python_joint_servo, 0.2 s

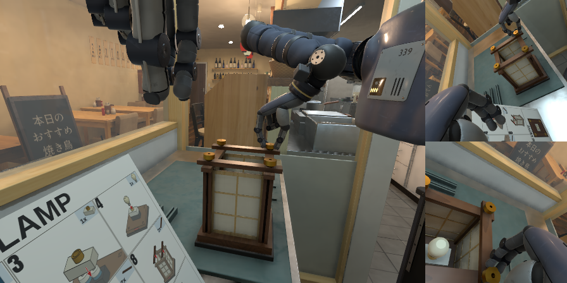R joints 104 9 -106 131 77 -104 155, 358 -44 239, 0 0 -100, 81 -58 0, 17, tips 15 29 125, 24 61 126, 6 62 126, -10 42 56, -22 42 51. L joints 88 60 -65 72 119 -102 -69, 521 370 383, 0 0 -100, 0 100 0, 20, tips 15 -29 124, 24 -65 125, 6 -64 125, -10 -40 66, -21 -39 60. Torso joints 760. Base. Camera 482 520 380, 4 -97 -24, -100 -5 2
right.servo_j([1.823, 0.166, -1.850, 2.289, 1.343, -1.823, 2.713])
right.gripper.move(0.017)
right.move_thumb(0.015, 0.029, 0.125)
right.move_index(0.024, 0.061, 0.126)
right.move_middle(0.006, 0.062, 0.126)
right.move_ring(-0.010, 0.042, 0.056)
right.move_little(-0.022, 0.042, 0.051)
left.servo_j([1.542, 1.054, -1.130, 1.256, 2.074, -1.784, -1.203])
left.gripper.move(0.020)
left.move_thumb(0.015, -0.029, 0.124)
left.move_index(0.024, -0.065, 0.125)
left.move_middle(0.006, -0.064, 0.125)
left.move_ring(-0.010, -0.040, 0.066)
left.move_little(-0.021, -0.039, 0.060)
torso.move(0.760)
base.move(0.000, 0.000, 0.000)

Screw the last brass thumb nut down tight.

right.servo_j([1.822, 0.165, -1.850, 2.289, 1.343, -1.823, 2.717])
right.gripper.move(0.003)
right.move_thumb(0.016, 0.040, 0.122)
right.move_index(0.023, 0.056, 0.124)
right.move_middle(0.006, 0.055, 0.123)
right.move_ring(-0.011, 0.042, 0.056)
right.move_little(-0.021, 0.041, 0.052)
left.servo_j([1.542, 1.055, -1.130, 1.257, 2.075, -1.783, -1.203])
left.move_thumb(0.015, -0.029, 0.125)
left.move_index(0.023, -0.064, 0.126)
left.move_ring(-0.010, -0.040, 0.065)
left.move_little(-0.021, -0.039, 0.059)
